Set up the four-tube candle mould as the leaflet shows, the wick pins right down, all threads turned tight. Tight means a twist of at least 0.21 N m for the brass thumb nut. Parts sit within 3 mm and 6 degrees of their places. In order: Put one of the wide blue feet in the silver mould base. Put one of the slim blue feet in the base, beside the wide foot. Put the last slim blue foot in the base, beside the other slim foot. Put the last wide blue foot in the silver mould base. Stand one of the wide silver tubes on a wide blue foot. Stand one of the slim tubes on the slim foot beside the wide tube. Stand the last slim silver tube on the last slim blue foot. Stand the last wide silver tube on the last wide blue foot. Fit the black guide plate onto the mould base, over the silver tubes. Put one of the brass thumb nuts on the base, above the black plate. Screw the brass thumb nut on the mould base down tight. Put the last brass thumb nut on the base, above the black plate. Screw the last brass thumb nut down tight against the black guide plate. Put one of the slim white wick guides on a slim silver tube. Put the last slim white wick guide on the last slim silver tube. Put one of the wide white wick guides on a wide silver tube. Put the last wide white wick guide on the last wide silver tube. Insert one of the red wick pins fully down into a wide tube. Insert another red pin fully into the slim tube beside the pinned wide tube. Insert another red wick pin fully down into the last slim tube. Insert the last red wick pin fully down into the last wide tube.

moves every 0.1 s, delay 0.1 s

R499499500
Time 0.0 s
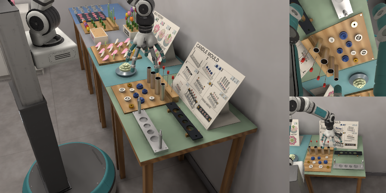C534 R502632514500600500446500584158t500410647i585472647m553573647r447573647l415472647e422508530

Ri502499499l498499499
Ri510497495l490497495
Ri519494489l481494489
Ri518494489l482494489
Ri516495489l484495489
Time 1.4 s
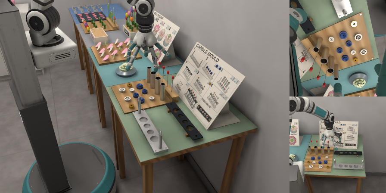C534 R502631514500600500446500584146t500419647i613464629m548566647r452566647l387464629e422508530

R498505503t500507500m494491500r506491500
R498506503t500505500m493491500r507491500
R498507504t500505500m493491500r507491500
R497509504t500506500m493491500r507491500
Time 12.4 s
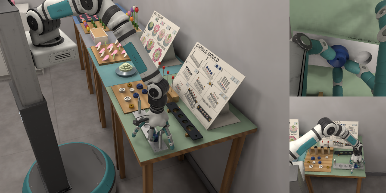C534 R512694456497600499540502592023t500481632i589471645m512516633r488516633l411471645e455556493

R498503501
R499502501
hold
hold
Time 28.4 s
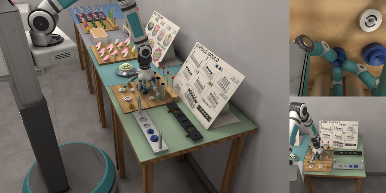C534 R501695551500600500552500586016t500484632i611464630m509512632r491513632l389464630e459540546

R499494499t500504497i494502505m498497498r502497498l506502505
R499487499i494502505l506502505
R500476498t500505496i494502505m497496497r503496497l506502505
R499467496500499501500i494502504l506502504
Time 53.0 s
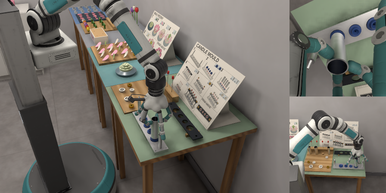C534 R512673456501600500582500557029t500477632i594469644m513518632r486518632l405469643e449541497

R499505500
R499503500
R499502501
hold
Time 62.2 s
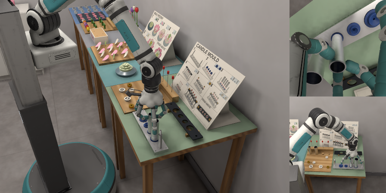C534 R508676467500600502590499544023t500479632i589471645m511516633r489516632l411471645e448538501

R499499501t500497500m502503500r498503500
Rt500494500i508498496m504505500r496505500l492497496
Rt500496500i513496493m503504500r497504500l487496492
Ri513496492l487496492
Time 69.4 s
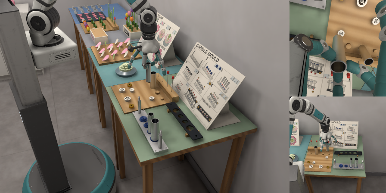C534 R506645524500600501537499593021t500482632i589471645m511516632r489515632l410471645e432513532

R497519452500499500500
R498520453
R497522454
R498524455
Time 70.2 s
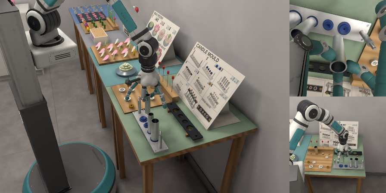C534 R504665485500600501536499593021t500482632i589471645m511516632r489515632l411471645e443526512

R498513487
R498506494
hold
hold
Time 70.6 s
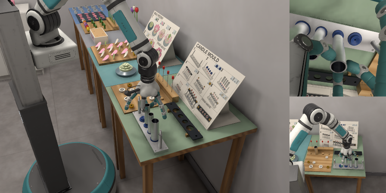C534 R504671477500600501536499593021t500482632i589471645m511516632r489515632l411471645e445531507

hold
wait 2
R498499502
Rr502496498
hold
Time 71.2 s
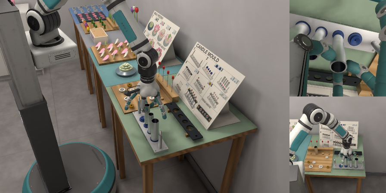C534 R504671478500600501536499593021t500482632i589471645m511516632r489515632l411471645e445531507

hold
R499502500
R499504500499500500500
R499505500
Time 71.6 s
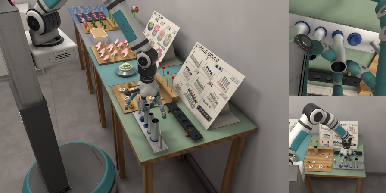C534 R504672478500600501536499593021t500482633i589471645m511516632r489515632l411471645e445531507

R499505500
R498505500
R498504500
R499503501
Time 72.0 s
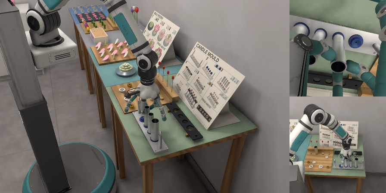C534 R504674478500600500536500593021t500482633i589471645m511516632r489515632l411471645e447532507

R499503501
hold
hold
Rt500504498m498496498r502497498
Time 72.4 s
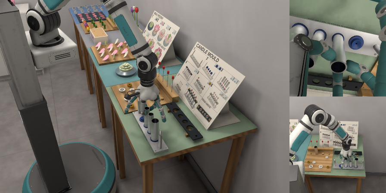C534 R503676478500600500536500593021t500482632i589471645m511516632r489515632l411471645e447533506

Rt500501499m499499499r501499499
Rt500499500m500501500r500501500
hold
Rt500499500m501501500r499501500
Rt500499500r499501500
Rt500497500m502502500r498503500
Rt500492500i508498496m504505500r496505500l492497496
Rt500491500i513496492m505507500r495507500l485495491
Ri513496492m504505500l484495490
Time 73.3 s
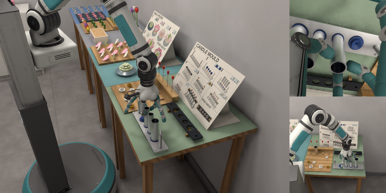C534 R503676478500600500536500593029t500477633i590471644m513519632r487518632l409471644e447533506

Ri513496491l486495490
Rl490497493
R499498500i507497495l493497494
R499491500i505498496
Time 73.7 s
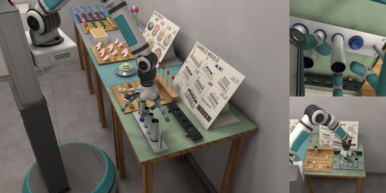C534 R503676478500600500536500593042t500470633i606466635m517523632r483523632l392465633e447533506

R499482501i505498496l498499498
R499477505
R500476512500499500500l499500499
R502478525500495500500
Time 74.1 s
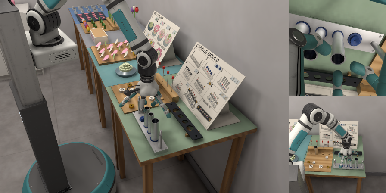C534 R503670478500600500536500593043t500470633i612463630m517524632r483524633l388463630e445529508

R503481537500490500500
R503486546501487501500
R504491550501486500500
R505495551500486500500
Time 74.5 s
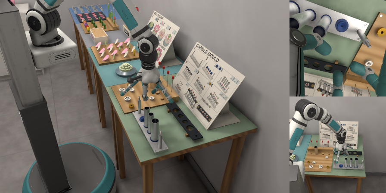C534 R505662493500600500524500597043t500470633i613463629m517524632r483524633l388463629e442523517

R504497552500486500500
R504500552501486500500
R504501551501486500500
R504503551501486500500
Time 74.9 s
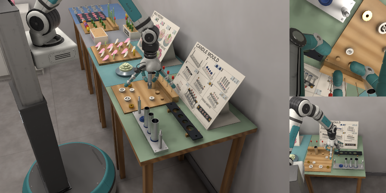C534 R508661515500600500502500600043t500470633i613463629m517524632r483524633l387463629e442521527

R504504551501486499500
R505505550500486499500
R505507550500486500500
R504509550501486500500
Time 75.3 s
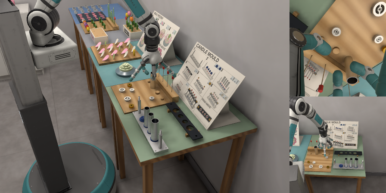C534 R510663538500600499481501598043t500470633i613463629m517524632r483524633l387463629e445522538

R504511549501487500500
R503513543501491500500
R503514536501495499500
R502514524
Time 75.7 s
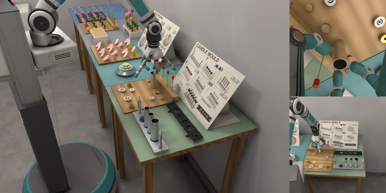C534 R513668559499600500463500593043t500470633i613463629m517524632r483524633l387463629e449527548

R500512513
R500507504
R499502500500500500500
hold
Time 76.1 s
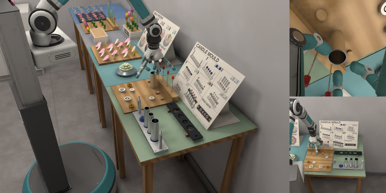C534 R513674566500600500462500592043t500470633i613463629m517524632r483524633l387463629e451531552

hold
hold
hold
R500499499
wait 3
R499506499t500505500m498497500r502497500
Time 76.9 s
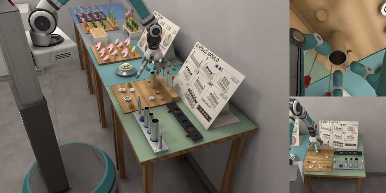C534 R513674566500600500462500592043t500470633i613463629m517524632r483524633l387463629e451531552

R499512498t500506500m497496500r503496500
R500512498t500506500
R500508499t500505500m497496500r503496500
R499504500t500504500m497496500r503496500
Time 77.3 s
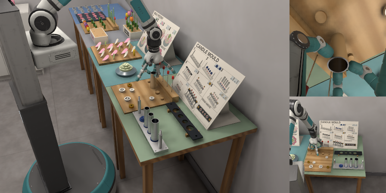C534 R513678565500600500462500592033t500476633i613463629m515520633r485520633l387463629e453533552

Rt500499500m499500500r503496500
Rt500501499m499499499r501499499l500500501
Rt500503497i498501502m498497498r502498498l504501504
Rt500505496i494502505m498496497r501498497l506502505
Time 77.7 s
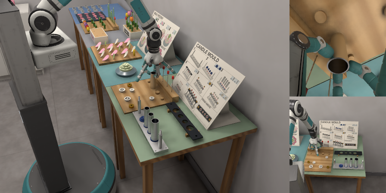C534 R513679566500600500462500592031t500476633i613463629m514519633r487518633l387463629e454534553

R499498499t500504497i494502505m498497498r501499498l507502506
R499491499t500504498i494502505r501498499l507502506
R500481499i494502505l504501503
R499469496500502500500i494502505m498497498l503501502
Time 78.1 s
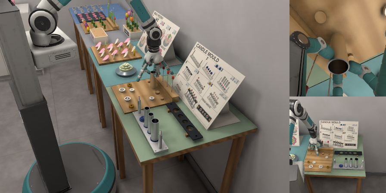C534 R513676565500600500462500592030t500477632i606465635m514519632r486518632l397466638e453533552

R497461490500504500500i494502504m498496498r502497498
R496456479500510500500t500505498i494502504l503501502
R494456469500515500500i495502503m498495497r503496497l504502502
R492462461500517500500t500505497i494502504l504502503
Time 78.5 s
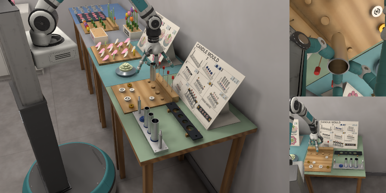C534 R512660559500600500472500596030t500478632i599468640m514519632r486518632l400467640e445524548

R492468456500517501500l504501502
R492474452500517501500i495501502r502497498l504501502
R491480449500517500500i498501501l502500501
R490486447500516500500i499500500l503501501
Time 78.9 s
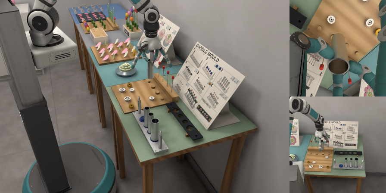C534 R509647540500600500498500600029t500478632i593470644m514519632r487518632l406469643e435515539

R489491446500516501500i497501501l503501501
R490496445499517500500
R490502446499517500500l503501502
R490511448499517500500
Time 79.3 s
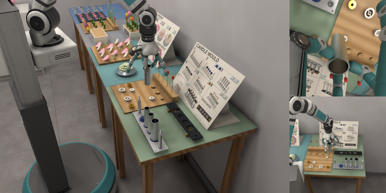C534 R504644516500600501523499597029t500478632i590471645m514519632r487518632l409470644e430512530

R490519450499517500500
R491528455499517500500
R493535462500516500500
R495539473500511500500l499500499
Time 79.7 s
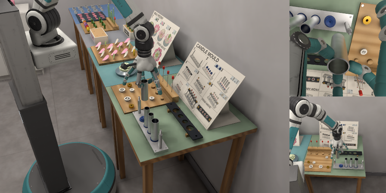C534 R500654496500600500547500588029t500478632i590471645m514519632r487518632l410471645e434516521

R496539484499506500500
R498531493499503500500
R499521498l501500500
R498510500
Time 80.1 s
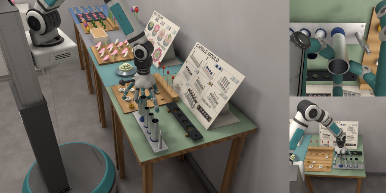C534 R500669489500600501555500584029t500478632i590471645m514519632r487518632l410471645e442525513

R498503501
hold
hold
hold
hold
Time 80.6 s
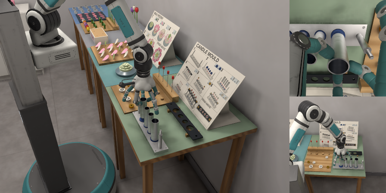C534 R499671489500600500555500584029t500478632i590471645m514519632r487518632l411471645e444527513

hold
R499498501
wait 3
R499502500
R499506500499500501500
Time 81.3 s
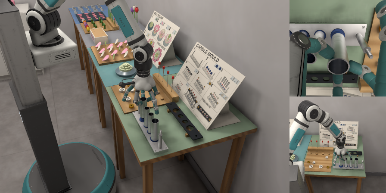C534 R499671489500600500554500584029t500478632i590471645m514519632r487518632l411471645e444526513

R499506500
R499505500
R499505500
R499504500
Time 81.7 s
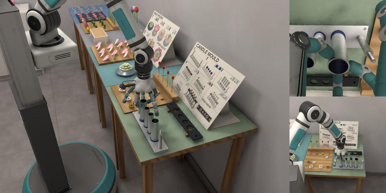C534 R499674489499600499555501584029t500478632i590471645m514519632r487518632l411471645e445528513

R499503500
R499502500
R499501500
hold
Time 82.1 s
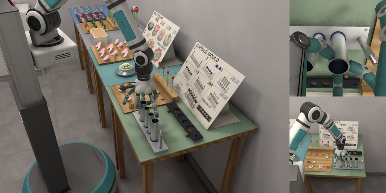C534 R499676489499600499554501584030t500477632i590471645m514519632r487518632l411471645e447529512

hold
Rt500502499m499497499r501499500
Rt500500501m500499500r500499500
Rt500499500m500501500r500501500
Rm500501500r499501500
Rt500499499m501501500
Rm501501500r499501500
Rt500496500m503503500r498503500
Rm502503500
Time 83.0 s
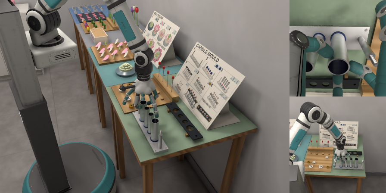C534 R499676489499600499554501584033t500476632i590471645m515520633r486520632l411471645e447530512

Ri505498497m501502500l494498497
Ri514495492l485495492
R499494500i516495490l484495491
R499486500i513496491l486496491
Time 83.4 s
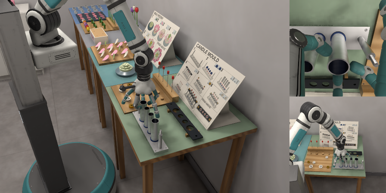C534 R499676489499600499554501584039t500472632i597468641m517523633r484522632l402468641e447530512

R499479501i511497492l490497492
R498475501l493498493
R499480500i506498495l496499496
R498490500l496499496
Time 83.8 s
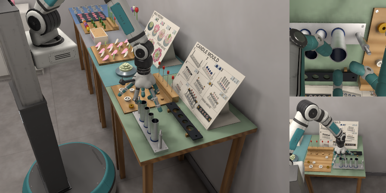C534 R499667489499600499554501584039t500472632i611464631m516523633r484522632l391464632e443525514

Rl496499496
Ri503499497l494498494
Rl496499496
Rt500497503m501502503r498503503
Rt500485511m509512511r490513511
Rt500463517m522531517r477531517
